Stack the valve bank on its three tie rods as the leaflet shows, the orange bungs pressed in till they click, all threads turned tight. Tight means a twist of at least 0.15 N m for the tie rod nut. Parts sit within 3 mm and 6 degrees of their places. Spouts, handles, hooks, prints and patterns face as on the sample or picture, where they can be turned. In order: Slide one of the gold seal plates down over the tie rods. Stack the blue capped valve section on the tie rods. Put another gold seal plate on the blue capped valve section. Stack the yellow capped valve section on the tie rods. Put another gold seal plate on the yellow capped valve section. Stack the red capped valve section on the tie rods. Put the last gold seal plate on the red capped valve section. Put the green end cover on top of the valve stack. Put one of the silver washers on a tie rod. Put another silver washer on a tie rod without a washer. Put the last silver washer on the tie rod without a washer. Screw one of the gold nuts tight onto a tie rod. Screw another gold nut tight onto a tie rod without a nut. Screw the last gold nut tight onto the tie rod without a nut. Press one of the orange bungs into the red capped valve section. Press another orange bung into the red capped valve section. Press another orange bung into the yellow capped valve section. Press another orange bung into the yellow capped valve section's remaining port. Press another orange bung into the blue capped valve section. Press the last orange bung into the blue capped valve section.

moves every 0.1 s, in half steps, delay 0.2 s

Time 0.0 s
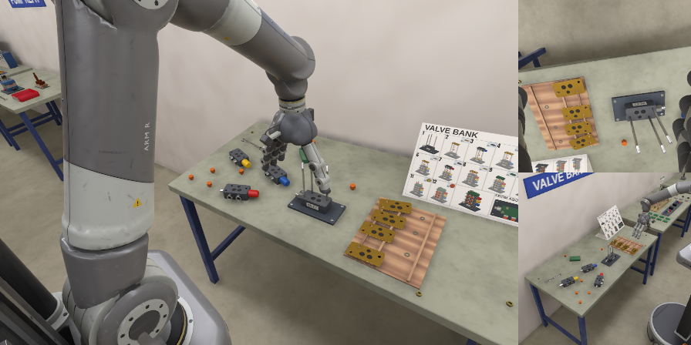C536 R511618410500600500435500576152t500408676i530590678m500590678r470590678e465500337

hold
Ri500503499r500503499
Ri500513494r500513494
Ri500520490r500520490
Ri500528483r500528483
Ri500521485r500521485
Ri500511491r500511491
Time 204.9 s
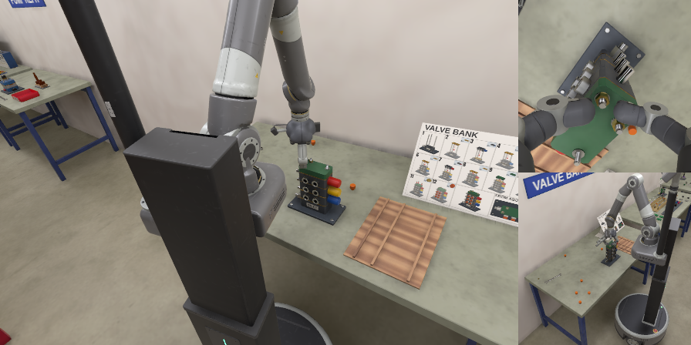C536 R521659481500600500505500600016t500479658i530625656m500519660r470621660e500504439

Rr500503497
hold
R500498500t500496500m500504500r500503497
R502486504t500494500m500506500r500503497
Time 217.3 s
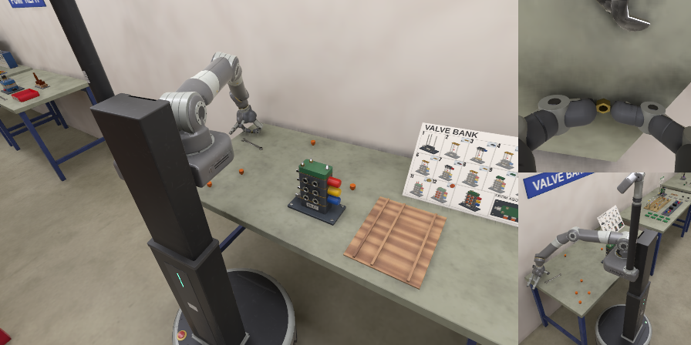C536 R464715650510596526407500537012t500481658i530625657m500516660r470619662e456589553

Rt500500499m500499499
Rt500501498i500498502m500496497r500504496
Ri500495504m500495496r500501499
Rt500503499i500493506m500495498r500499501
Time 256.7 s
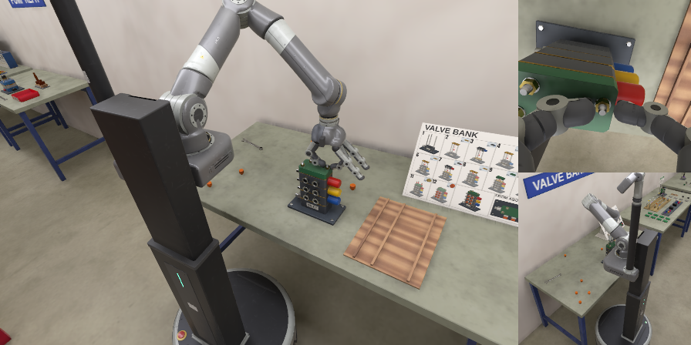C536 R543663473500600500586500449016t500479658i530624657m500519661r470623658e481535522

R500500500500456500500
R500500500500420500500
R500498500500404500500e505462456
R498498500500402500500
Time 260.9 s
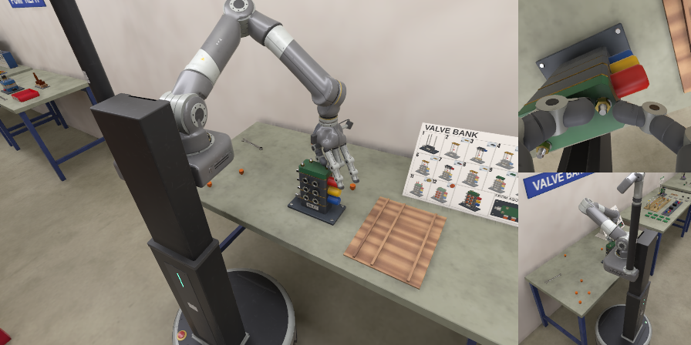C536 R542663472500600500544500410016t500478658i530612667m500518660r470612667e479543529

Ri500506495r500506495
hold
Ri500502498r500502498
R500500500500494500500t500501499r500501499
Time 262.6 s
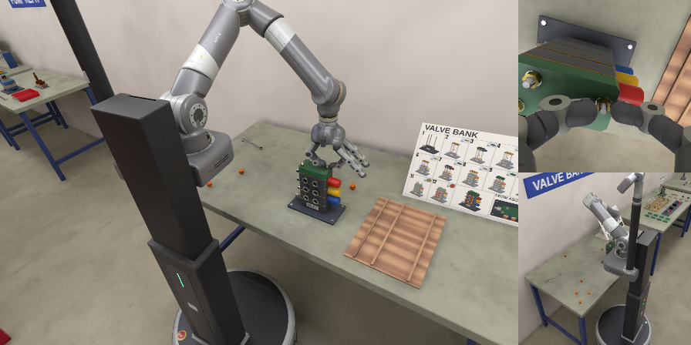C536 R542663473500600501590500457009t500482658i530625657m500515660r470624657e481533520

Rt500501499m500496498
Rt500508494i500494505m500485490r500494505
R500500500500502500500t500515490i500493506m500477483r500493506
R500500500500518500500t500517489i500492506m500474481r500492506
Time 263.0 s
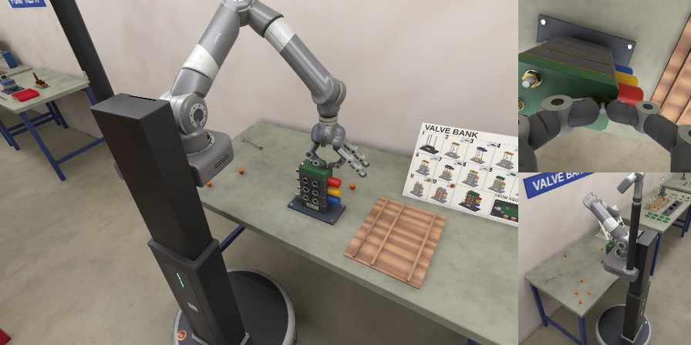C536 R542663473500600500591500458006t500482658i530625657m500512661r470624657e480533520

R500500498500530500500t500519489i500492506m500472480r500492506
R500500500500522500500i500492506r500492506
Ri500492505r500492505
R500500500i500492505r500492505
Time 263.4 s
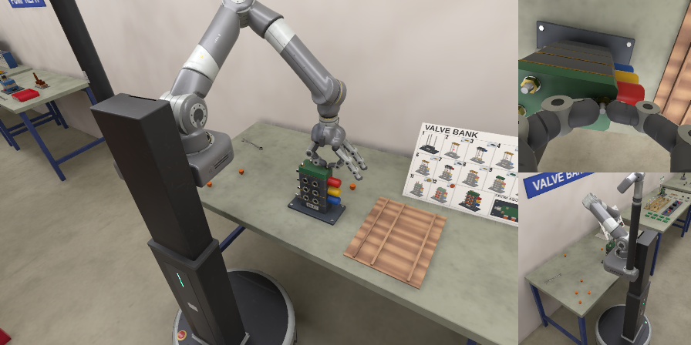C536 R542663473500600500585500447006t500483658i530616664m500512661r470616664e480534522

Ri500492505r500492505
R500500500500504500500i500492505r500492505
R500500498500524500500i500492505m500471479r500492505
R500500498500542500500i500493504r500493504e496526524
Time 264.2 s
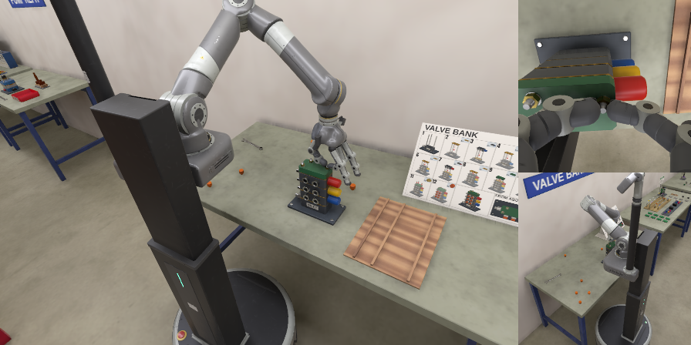C536 R542662473500600501570500429005t500484659i530598675m500512661r470598675e480538525

R500502498498524500500
R500502498500544500500
R500500498500532500500
hold
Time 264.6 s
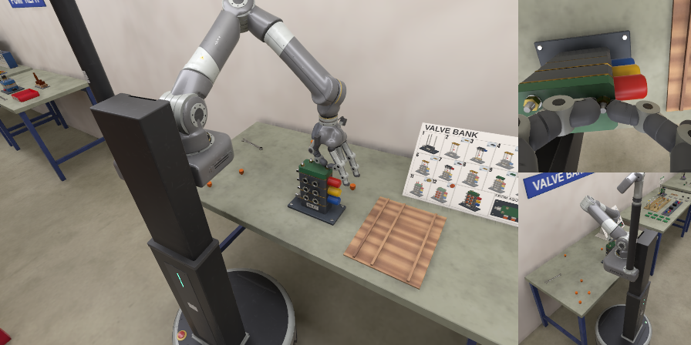C536 R542662473500600500564500423005t500484659i530597676m500512661r470597676e480539526

hold
R500502498500520500500
R500502498500536500500
R500500498500526500500
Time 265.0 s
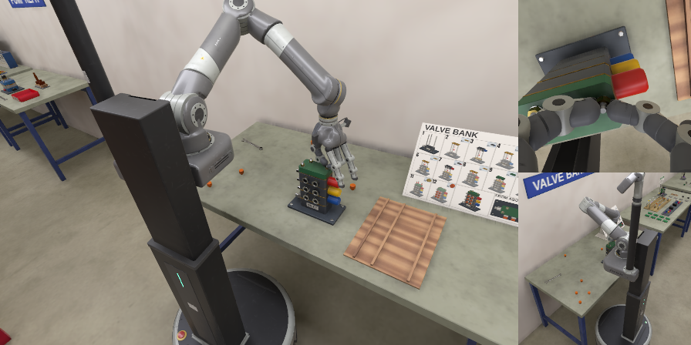C536 R542662472500600501554500416005t500484659i530597676m500512661r470597676e479541528

hold
hold
Rt500514491m500477484
Rt500505497m500492495
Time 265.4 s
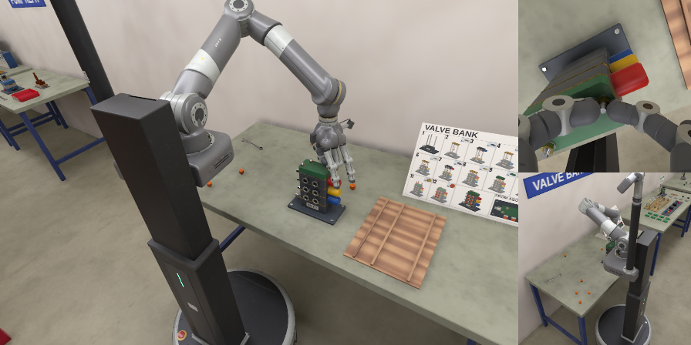C536 R542662472500600501539501408005t500484659i530597676m500512661r470597676e479543529

Rt500499500m500501500
Rt500498500m500502500
R500502500t500496500m500504500
Rt500495500m500505500
Rt500495499i500513492m500506499r500513492
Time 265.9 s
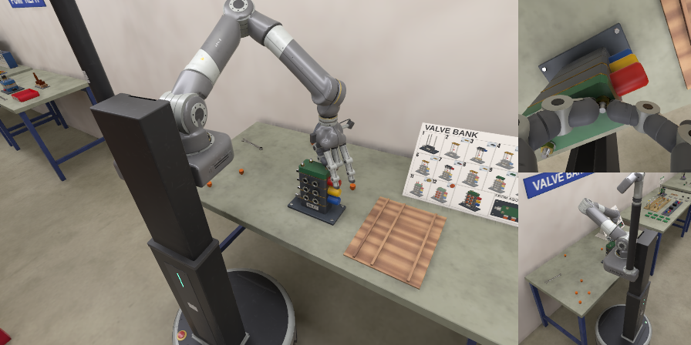C536 R542662472500600501539500408007t500482659i530597676m500512661r470597676e479543529

Rt500499499i500517490m500504499r500517490
Ri500516490m500502499r500516490
Ri500516489r500516489
Ri500512491r500512491
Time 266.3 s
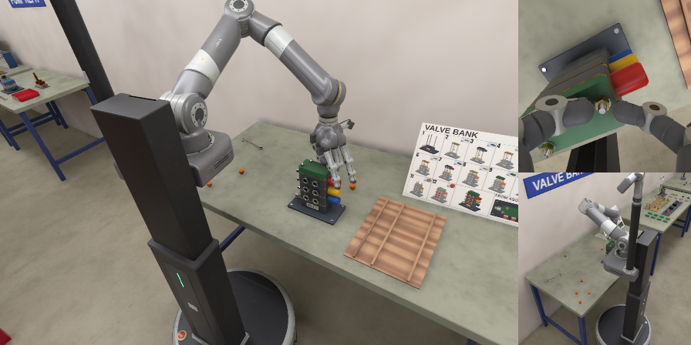C536 R542663472500600501538500408017t500478658i530607670m500518660r470607670e479543529

hold
Ri500504497r500504497
hold
hold
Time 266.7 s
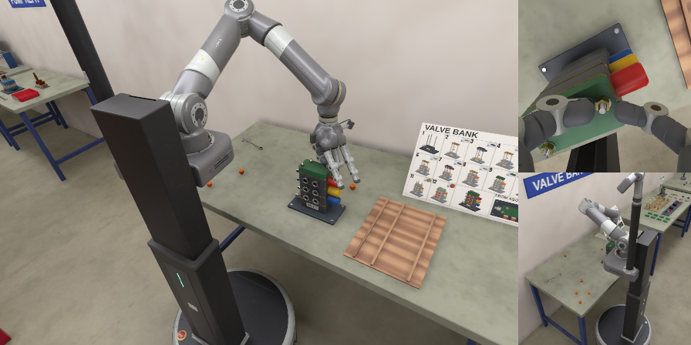C536 R542663472500600501538500408017t500479658i530623659m500519660r470623659e479543529

R500500500500460500500
R500500500500418500500e503462470
R502498500500404500500
R502498502500404500500
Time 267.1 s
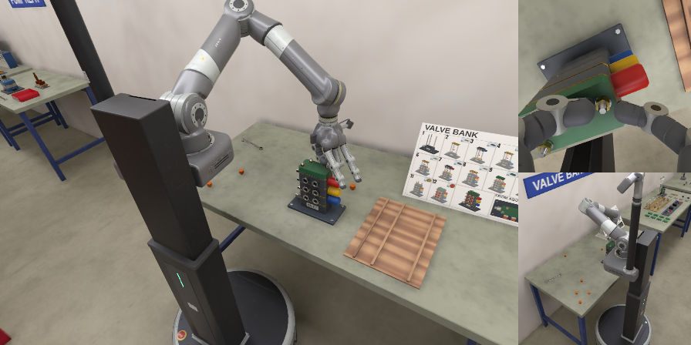C536 R542663472500600500550500413017t500479658i530624657m500519660r470624657e480541528

R500498502500404500500
R500500502500412500500e505464462
R500500500500446500500
hold
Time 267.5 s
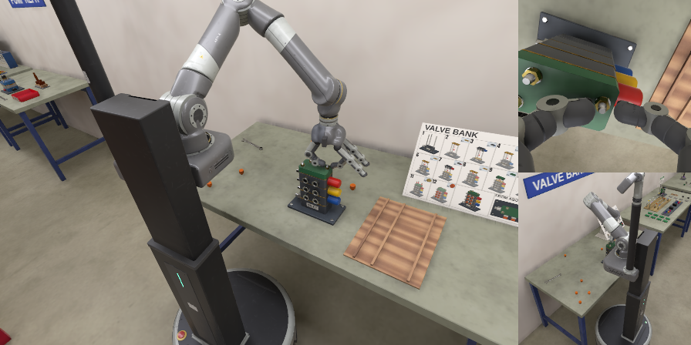C536 R542663473500600501595500470017t500479658i530624657m500519660r470624657e481531518

R498500502500498500500
hold
R500500500t500504500m500496500
Rt500505500m500495500
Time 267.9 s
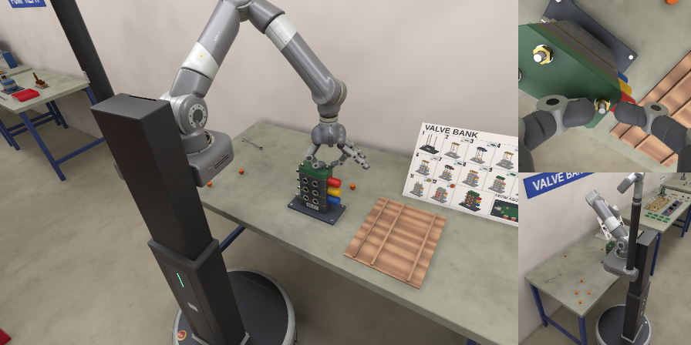C536 R542663473500600501600500494017t500479658i530624657m500519660r470624657e481528515

R500500500498500500500m500495500
R500498500t500504500m500495500
Rt500499500m500495500
Rm500495500
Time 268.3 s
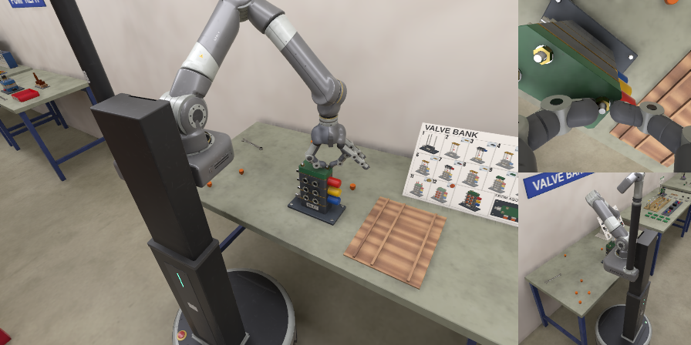C536 R542663473500600500600500494009t500482658i530624657m500515660r470624657e481529516

Rt500503498m500496497
Rt500510494i500495505m500486491r500495504
R498500500500504500500t500517490i500493506m500478484r500493506
R500500500500518500500t500518489i500493506m500474481r500492506
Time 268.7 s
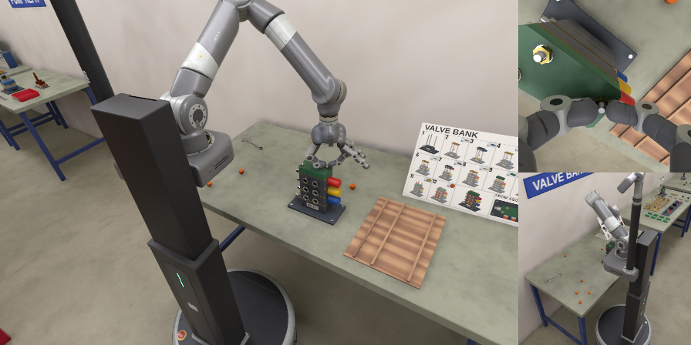C536 R543662473500600500600500494006t500482658i530624657m500511660r470624657e481529516

R500500498500530500500t500519488i500492506m500473480r500492506
R500502500500522500500i500492506m500472480r500492506
R500502500i500492506r500492505
Ri500492505r500492505
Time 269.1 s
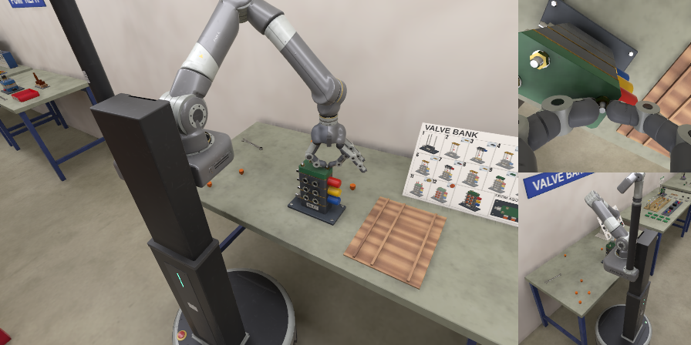C536 R542662473500600500598500482006t500483658i530617664m500512660r470616664e481530517

R500502500500502500500i500493505r500492505
R500502500500506500500i500495503r500492505
R500502500500526500500i500496502r500492505
R500502500500542500500i500500499m500475482r500493504
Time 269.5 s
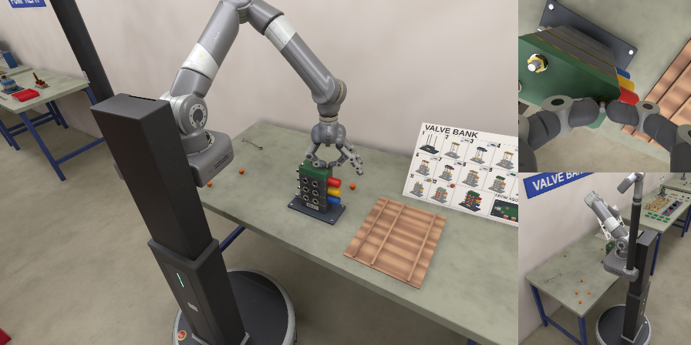C536 R542662473500600500598500479006t500483659i530607671m500512661r470606670e481530518

R502502500500530498500i500498501
Rt500519487i500496502r500498501
R502502502500502500500i500494503
hold
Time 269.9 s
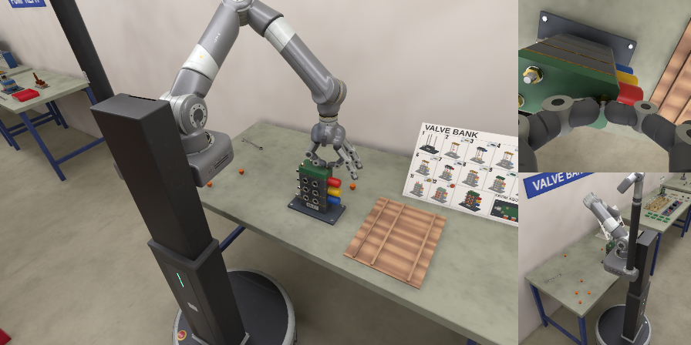C536 R542662472500600500591500459004t500483659i530604672m500510659r470598675e480532520

Ri500496501r500499500
R500500500500500500500i500496501
hold
Rr500498500
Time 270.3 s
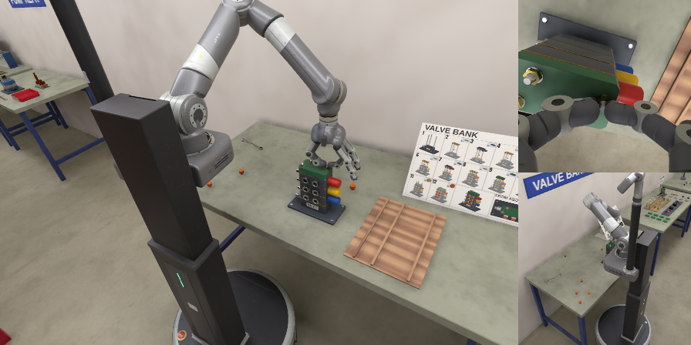C536 R542662472499600500591500459004t500483659i530597675m500510659r470596676e480533520

hold
Rt500517489m500478486r500499500
Rt500507496m500490495r500501500
Rt500499500m500500501
Rt500498500m500502500r500501500
Rt500497500m500504500
Rt500495500m500504500
Ri500512494m500507500r500512494
Rt500498499i500520489r500517491
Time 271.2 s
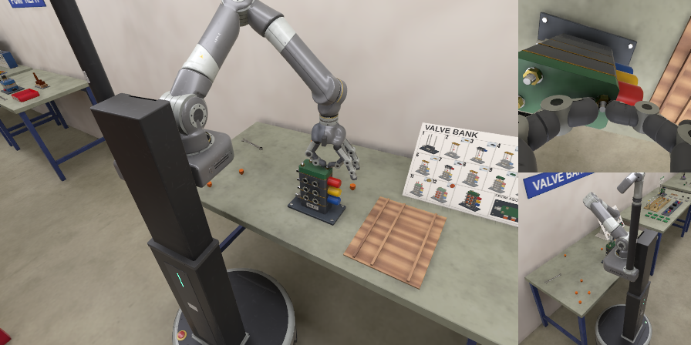C536 R542662473499600500591501459007t500482659i530595676m500512660r470596676e481532520

Rt500500499r500516490
Rt500501499i500514490r500514490
Ri500512491r500512490
Rr500510492
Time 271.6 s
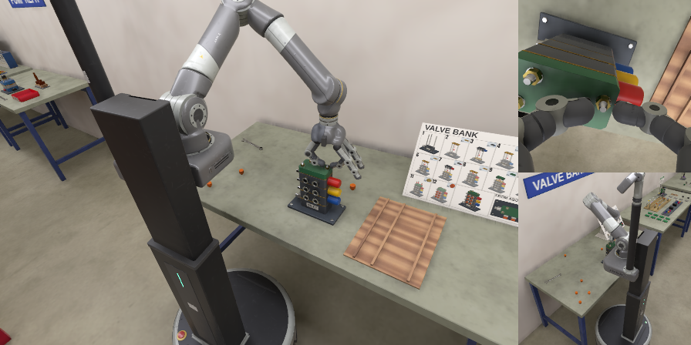C536 R542662473499600500591500459016t500478658i530611667m500518660r470611668e481533520

Ri500506495r500506495
R500494500
R502488500r500502499
R502478500500502498500
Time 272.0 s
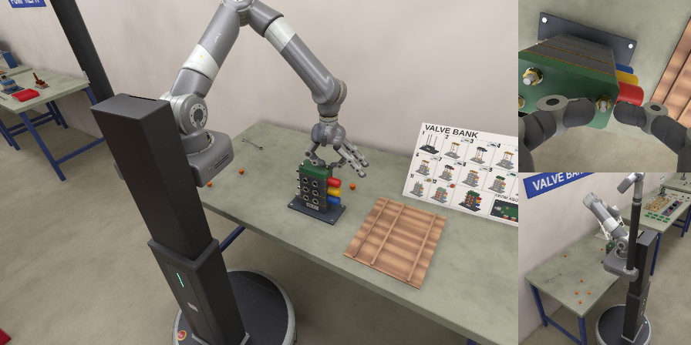C536 R542662472499600500591500459016t500479658i530623658m500518660r470623658e480532520

R500470500
R498476500
hold
Rr500502498
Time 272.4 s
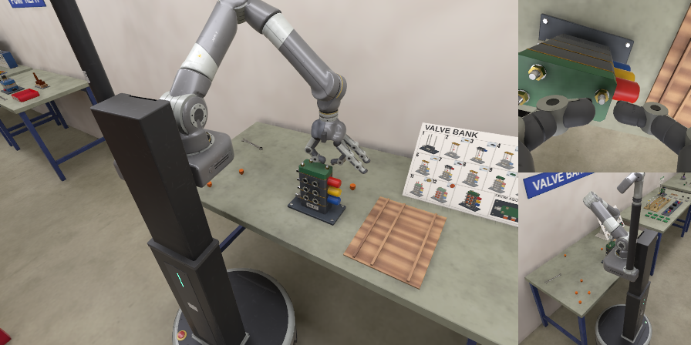C536 R543658472501600500591500458016t500479658i530624657m500518660r470624658e478530519

hold
R500500500500496500500
R500500500500466500500
R500500502500430500500
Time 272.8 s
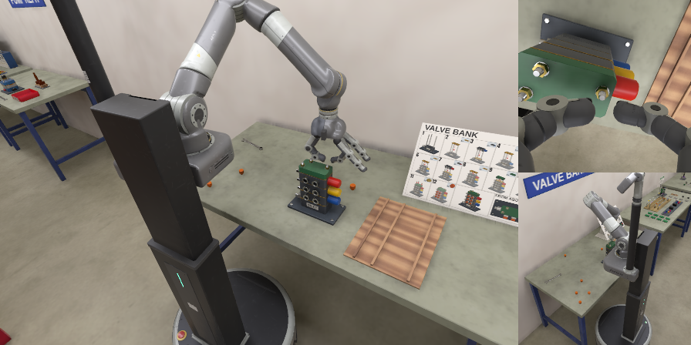C536 R543656473500600500591500458016t500479658i530624657m500518660r470623659e477529519

R500500500500442500500
R500500500500476500500
R500500502
hold
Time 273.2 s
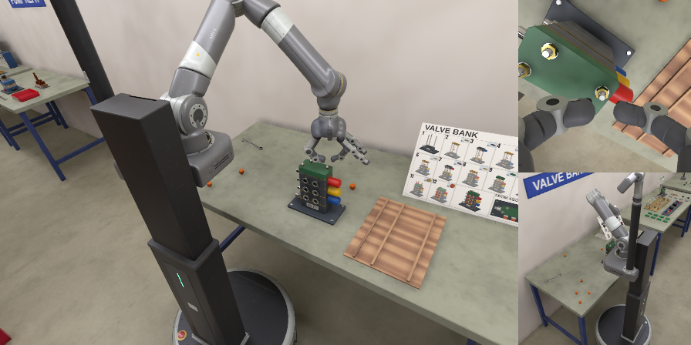C536 R543657473500600500600500492016t500479658i530624657m500518660r470623659e478524513

hold
R500512498e508514510
R500528500e516522512
R500530502e516518506
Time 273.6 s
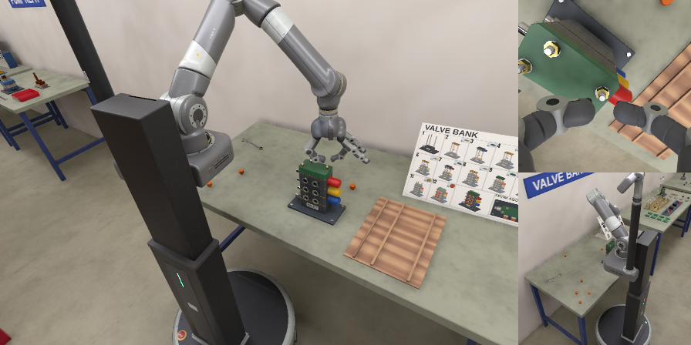C536 R543657473500600500600500495016t500479658i530624657m500518660r470623659e478524513

R500520500e512510502
R498510500500500500500e506506502
Re502502500
hold
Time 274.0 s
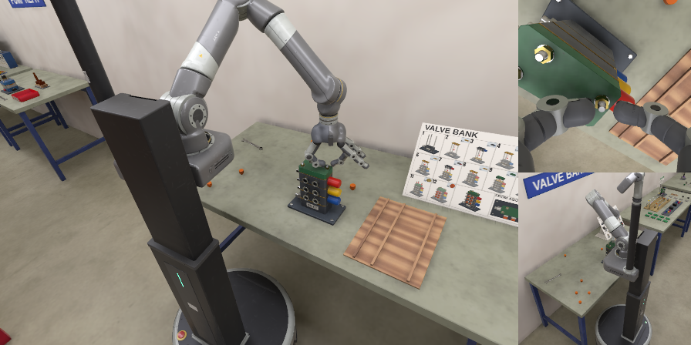C536 R543662473500600500600500495016t500479658i530624657m500518660r470623659e481528515

hold
Rt500503500m500498500r500502498
Rt500505500m500495500
hold
Rt500504500m500495500
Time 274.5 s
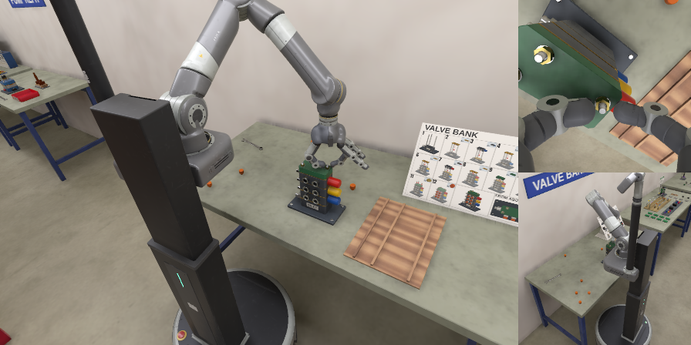C536 R542662473500600500600500494016t500479658i530624657m500518660r470623659e481528515

Rt500499500m500495500
Rm500495500
Rt500501499m500498499
Rt500509495i500496503m500488492r500500499
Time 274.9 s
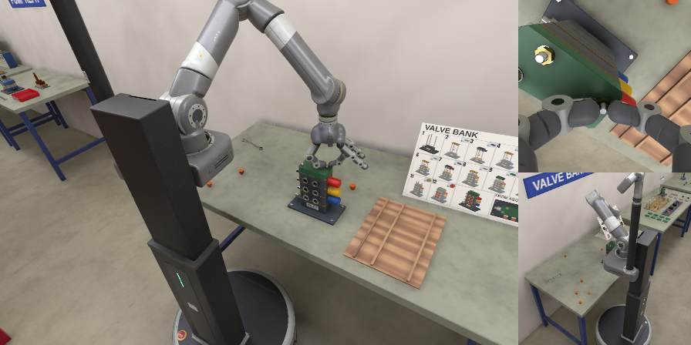C536 R542662473500600500600500494006t500483658i530624657m500513660r470622660e481528515

Rt500515491i500494505m500479485r500496503
Rt500518489i500492506m500474481r500493505
Ri500492506r500494505
Rt500519489i500492506m500472481r500496503
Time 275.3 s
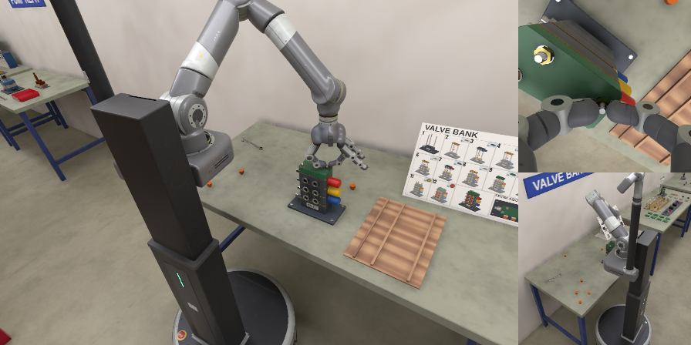C536 R542662473500600500600500494006t500483658i530621659m500512660r470618663e481528515

Ri500492505m500472480r500498501
Ri500492505r500498501
Ri500492505r500498501
Ri500493504r500495503
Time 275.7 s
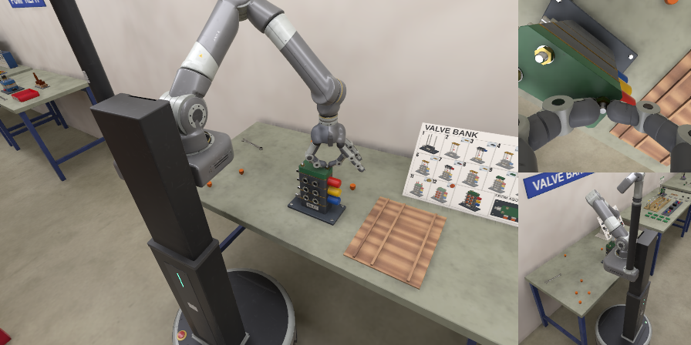C536 R542662473500600500600500494005t500483658i530611667m500512661r470610669e481528515

R502500500500500500500i500493504r500494503
R502500498500514500500i500494504r500495503
R502500498500530500500t500518488i500495503r500496502
R500502500500524500500i500494503r500496502
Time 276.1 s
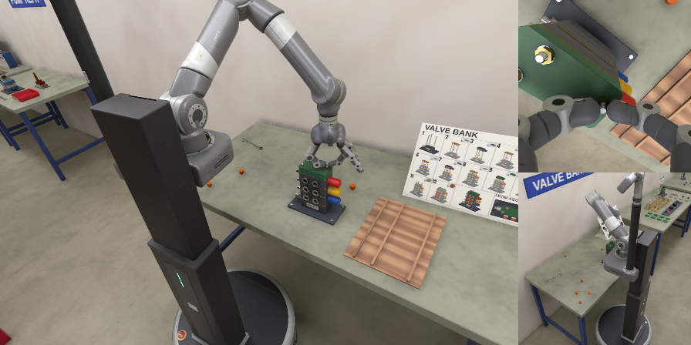C536 R542662473500600500600500494005t500484658i530603672m500512661r470605672e481528515

R500502500500510500500
Rr500497501
Rr500497501
R500502500500504500500r500497501
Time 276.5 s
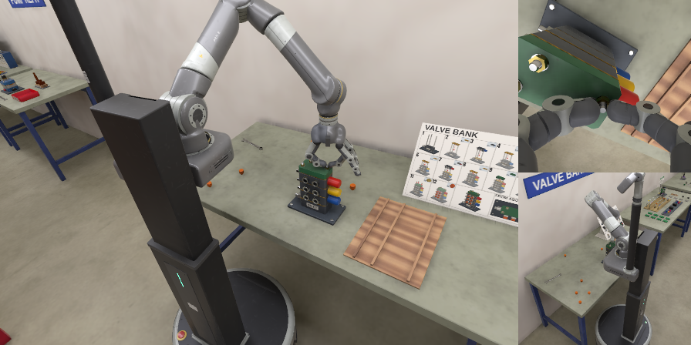C536 R542662473500600500598500480006t500483659i530596675m500512661r470600674e481529517

R500502500500522500500r500497501
R500502500500542500500
R500502500500534500500
R502502500500514500500m500475482
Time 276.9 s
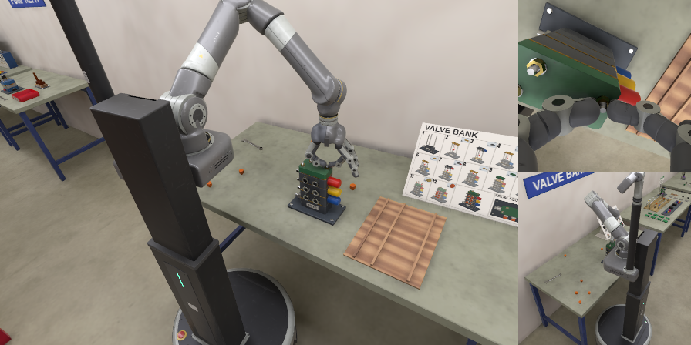C536 R542662473500600500595500470003t500484659i530595676m500510660r470595676e481530518

hold
hold
R500500500500500500500
hold
hold
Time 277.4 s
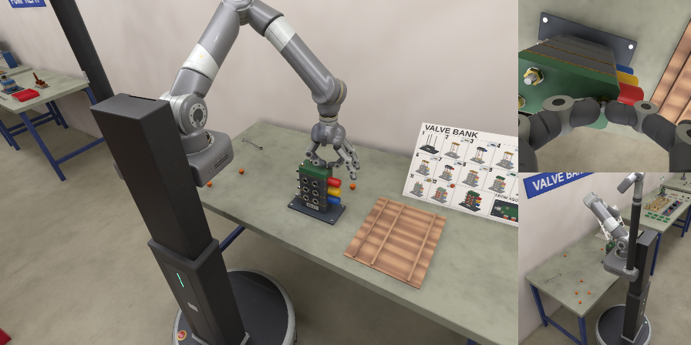C536 R542662473499600500592501460003t500483659i530595676m500510660r470595676e481532519

hold
Rt500513491m500481488
Rt500504498m500494497
Rt500499500m500501500
Rt500497500m500502500
Rt500496500m500504500
Rt500495500i500502499m500506500r500502499
Rt500497499i500514492m500507500r500515492
